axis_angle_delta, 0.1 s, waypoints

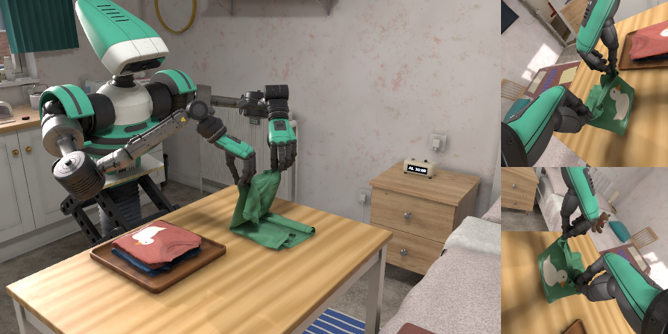R 574 -1 163, 0 0 -100, 78 63 0, 0, tips 16 38 125, 22 52 126, 8 52 126, -13 47 121, -28 49 109. L 590 132 164, 0 -1 -100, -71 70 -1, 0, tips 13 -45 123, 22 -50 125, 3 -52 126, -13 -47 122, -28 -49 109. Base. Camera 1339 -851 604, -61 71 -33, 76 65 -2

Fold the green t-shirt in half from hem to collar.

right position: 4.2 -0.3 -1.0; rotation: 0.99 0.14 -0.01 0.8; thumb: 0.5 4.5 -2.7; index: -0.4 -2.8 -1.4; middle: -0.3 -1.5 -0.8; ring: 0.0 0.1 0.0; little: 0.0 0.1 0.0
left position: 4.2 -0.3 -2.0; rotation: -0.75 0.54 0.39 0.5; thumb: 0.8 -3.9 -2.5; index: -0.4 2.3 -1.2; middle: 0.2 1.4 -0.7; little: 0.0 0.0 0.0
base: -0.1 0.1 0.0
